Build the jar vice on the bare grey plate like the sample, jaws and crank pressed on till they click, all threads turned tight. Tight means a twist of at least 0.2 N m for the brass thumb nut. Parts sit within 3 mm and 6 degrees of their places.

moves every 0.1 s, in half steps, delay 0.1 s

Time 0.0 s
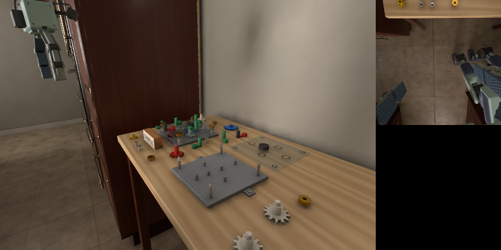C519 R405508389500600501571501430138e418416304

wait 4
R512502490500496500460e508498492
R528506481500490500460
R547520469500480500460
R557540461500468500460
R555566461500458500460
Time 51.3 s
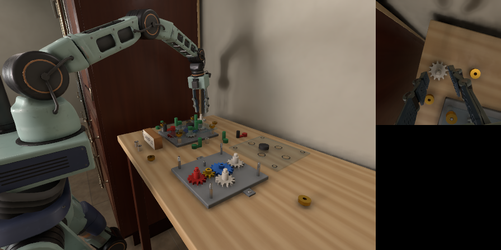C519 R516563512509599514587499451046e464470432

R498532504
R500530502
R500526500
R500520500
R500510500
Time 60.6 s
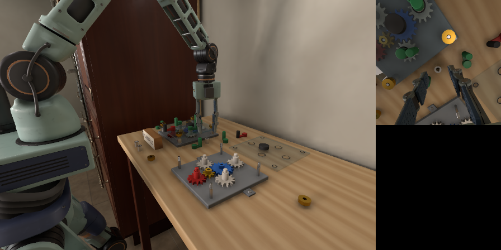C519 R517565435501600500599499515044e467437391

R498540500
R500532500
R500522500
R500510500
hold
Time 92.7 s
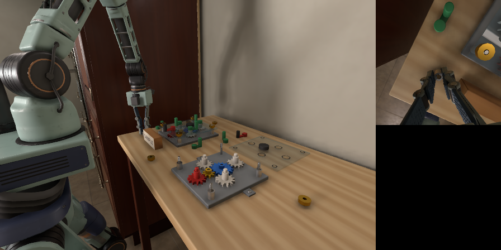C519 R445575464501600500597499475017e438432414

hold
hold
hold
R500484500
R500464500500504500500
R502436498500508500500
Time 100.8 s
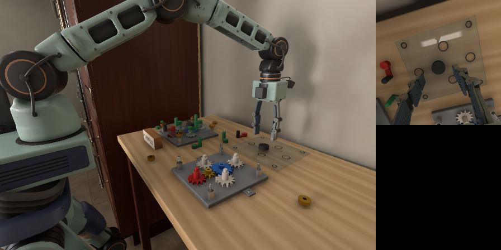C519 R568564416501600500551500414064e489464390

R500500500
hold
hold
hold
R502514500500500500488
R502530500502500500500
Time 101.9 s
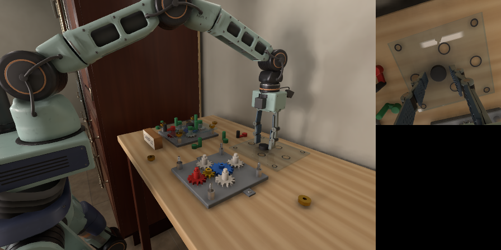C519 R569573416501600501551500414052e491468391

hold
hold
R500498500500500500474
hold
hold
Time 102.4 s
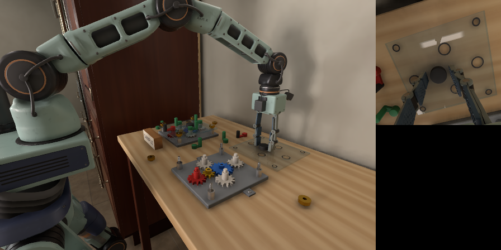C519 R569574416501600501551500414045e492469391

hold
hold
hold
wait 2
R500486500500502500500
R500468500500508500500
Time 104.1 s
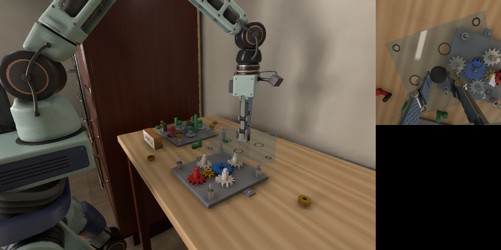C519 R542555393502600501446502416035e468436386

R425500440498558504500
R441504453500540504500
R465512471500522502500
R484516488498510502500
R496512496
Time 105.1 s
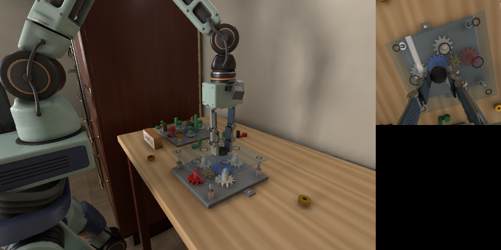C519 R523559378500600500412501452035e459429384

R502506496
R502508498
R500508500
R498508500
R500508500
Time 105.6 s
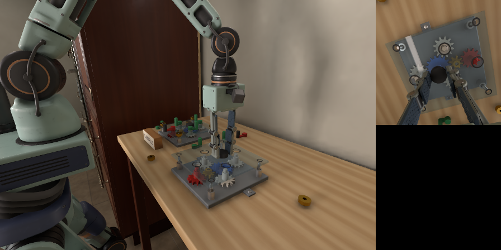C519 R523561378500600500412501452035e460430384

R500508500
R500508500
R500510500
R500510500
R500508500
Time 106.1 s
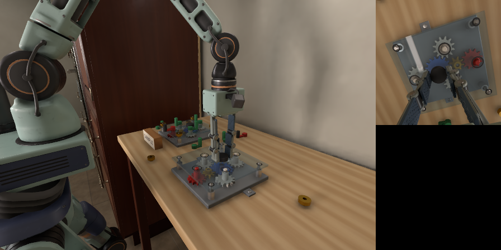C519 R524564378500600500412501452035e462431384

R498508500
R498508500
R500508500
hold
hold
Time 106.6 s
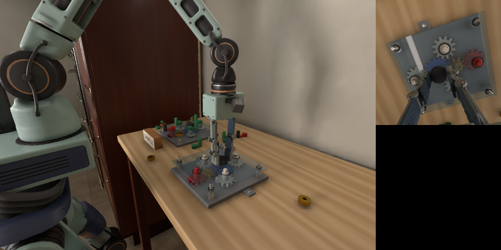C519 R523566378500600500412501452035e463432384

R500502500500500500512
hold
hold
hold
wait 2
R500486500500500500507
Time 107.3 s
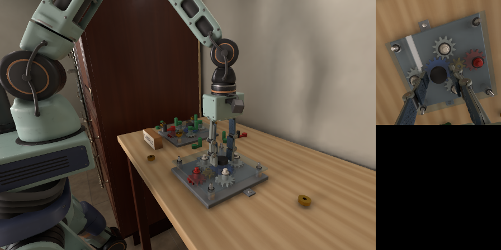C519 R524566378501600500412501452047e464432384

R504472496500496500500
R520464482500490500500
R543468465500482500500
R569482448500468500500
R586496434500456500500
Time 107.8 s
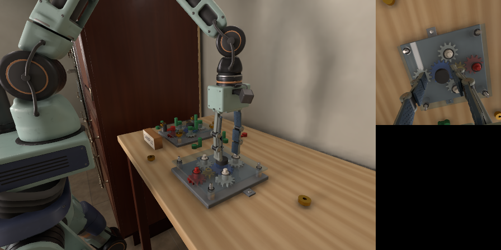C519 R528559374501600500416501446054e463431382

R594502424500450500500
R594500424500448500500
R594500426500448498500
R588504430500452498500
R575510440500462498500
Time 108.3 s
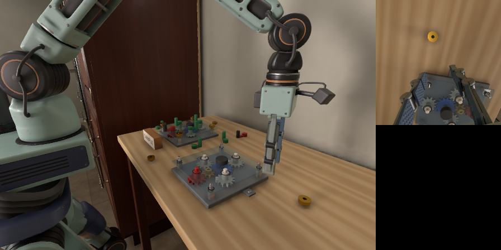C519 R553559355500600500449500414054e479444369

R561516453500474498500
R535520475500486496500
R514522488498494496500
R504514498498498498500
hold
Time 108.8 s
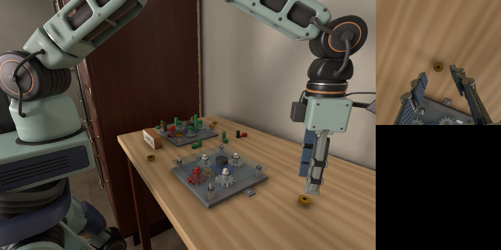C519 R566563344501600500469501405054e488456361

hold
hold
R500516500500500500488
R500532500
R500544500
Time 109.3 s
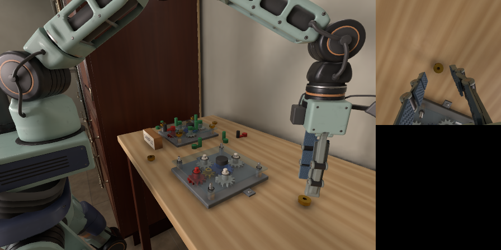C519 R566565344501600500469500405053e489457362

R500544500
R500536500
R500524500
R500512500
hold
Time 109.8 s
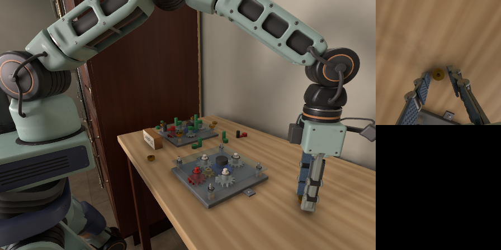C519 R566575344501600500469500405042e492462361

hold
R500500500500500500474
hold
hold
hold
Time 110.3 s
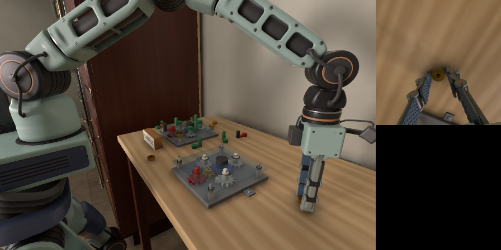C519 R566575344501600500469500405030e492462361

hold
hold
hold
hold
R500484500500496500500
R500466500500490500500
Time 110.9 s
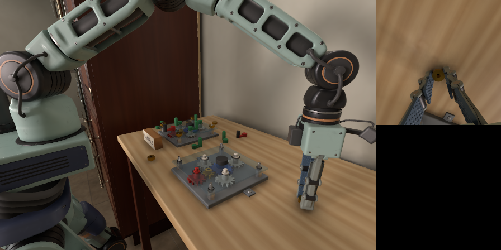C519 R566575344501600500469500405025e492462361

R498438504500472500500
R492422512500450500500
R473428533500432502500
R455450559500420502500
R446474575500414502500
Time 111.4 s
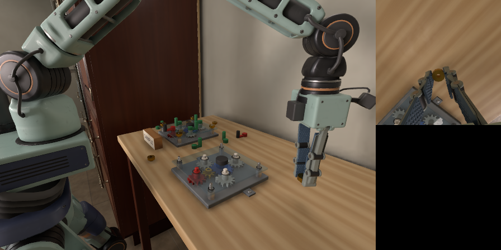C519 R564560348501600500505500400025e485452361

R440490583500414502500
R444500575500430502500
R455504559502450502500
R473512535502472502500
R490518516502486500500
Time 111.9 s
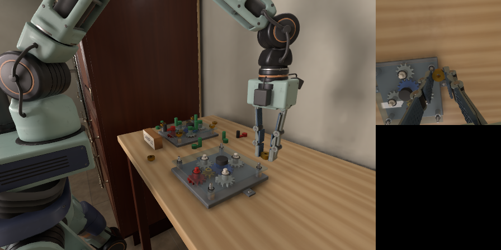C519 R549557367501600500567499426025e475439365

R498514506
hold
hold
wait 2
R500504502
R500508502
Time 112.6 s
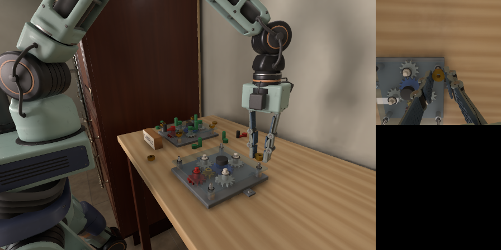C519 R548559369501600501572500430025e475440365

R500510502
R500510500
R500510500
R500510500
R500510500
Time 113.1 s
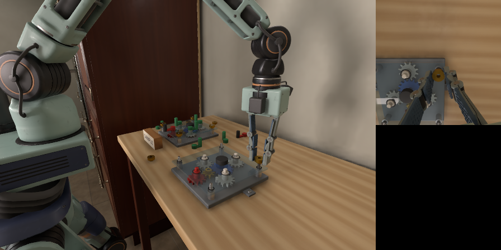C519 R548562370501600501572500430025e476441365

R500510500
R500510500
R500508500
hold
hold
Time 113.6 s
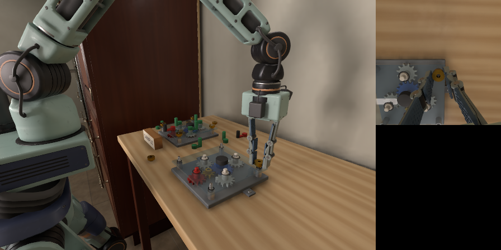C519 R548565370501600501572500430025e477442365

R500502500500528500500
R500502500500560500500
R500502500500584500500
R498502500500602500500
R498500500500610500500
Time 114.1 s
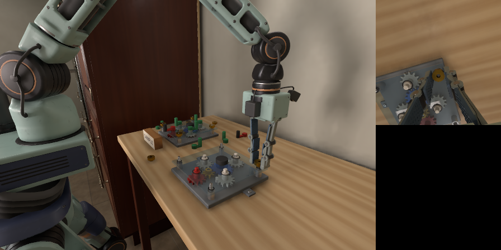C519 R548565370501600501540500408025e477442369

R498500500500610500500
R498500500500610500500
R498500502500610500500
R498500502500612500500
R498500502502610500500
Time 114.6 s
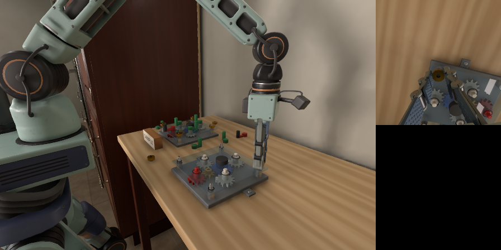C519 R548565370501600500441501419025e477443378

R498500502502612500500
R500500502500612500500
R500500502500612500500
R500500504500610500500
R500500504500610500500
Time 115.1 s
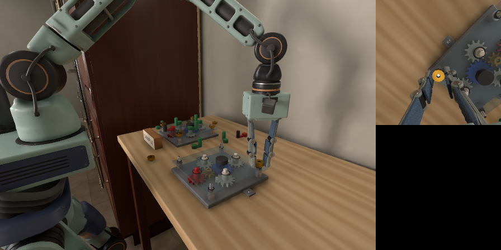C519 R548565369501600501401501510025e477446388

R500500504500606500500
R502500504500592500500
R502500504500570500510
R502500504500540500500
R500498502
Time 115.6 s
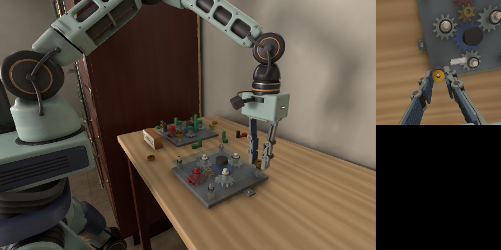C519 R548565370501600501446500584028e477449396

R500498498500502500500
hold
hold
hold
R500500498500470498500
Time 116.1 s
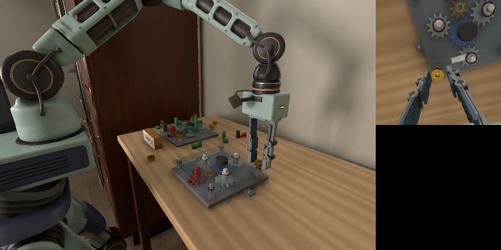C519 R548565370501600501451500587036e477450397

R500498498500438498500
R500498500500410500500
R500500500500394500500
R500500500500386500500
R498500500500384500500
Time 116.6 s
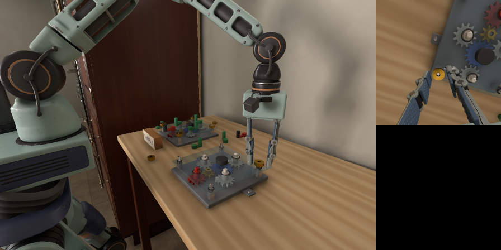C519 R548565370501600501405501533036e477447391

R500500500500384500500
R500500500500384500500
R502500500500386500500
R500500500500384500500
R500502500500386500500
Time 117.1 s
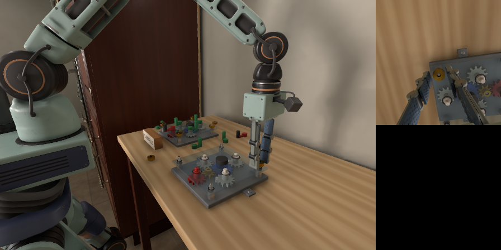C519 R548565370501600501428501431035e477443381

R500500500500386500500
R500500500500384500500
R500500500500386500500
R500500500500386500500
R500500500500384500500
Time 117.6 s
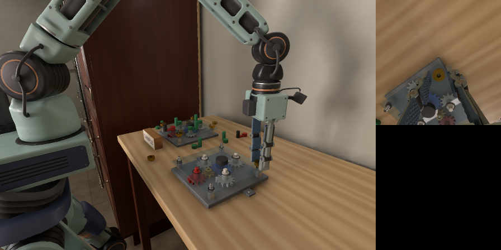C519 R548565370501600500528500404036e477442371

R500500500500384500500
R500500500500384500500
R500502500500386500500
R498502500500386500500
R498500500500384500500
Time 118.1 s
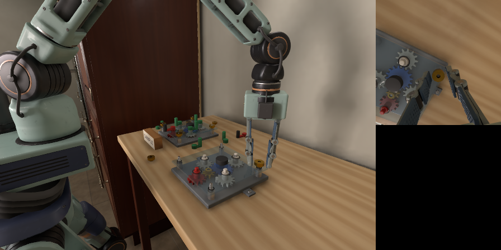C519 R548565370501600500598499481035e478442361

R500500500500386500500
R500500500500386500500
R500500500500386500500
R500500500500384500500
R500500500500388500500
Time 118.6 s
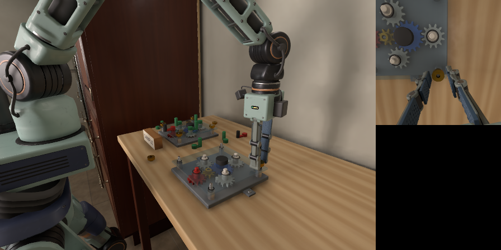C519 R548565370501600500563499578035e478444351

R500500500500402500500
R500502500500426500481
R500500500500460500500
R500500500500486500500
R500500502
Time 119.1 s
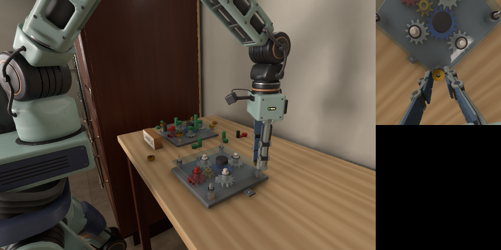C519 R548565370501600500501500600026e478447344

hold
hold
hold
hold
R500500502502530500500
R500500502502562500500
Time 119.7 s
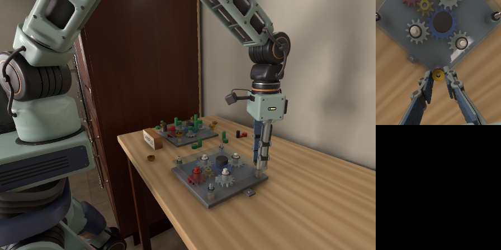C519 R548565370501600500503500600026e478447344

R500500502500588500500
R500500502500606500500
R500500502500614500500
R500500502500616500500
R500500502500616500500
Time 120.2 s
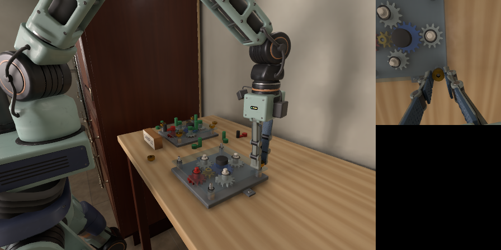C519 R548565370501600500582499558026e478444352

R500500502500614500500
R500500502500614500500
R500500502500616500500
R500500502500618500500
R500500502500614500500
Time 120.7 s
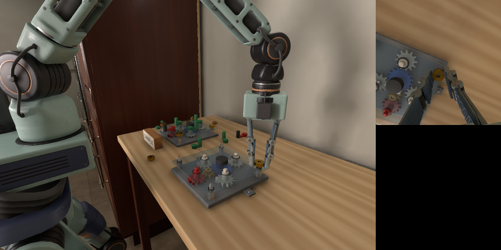C519 R548565370501600500589499455026e478442362

R500500502500616500500
R500500502500616500500
R500498502500616500500
R500498502500616500500
R500498502500614500500
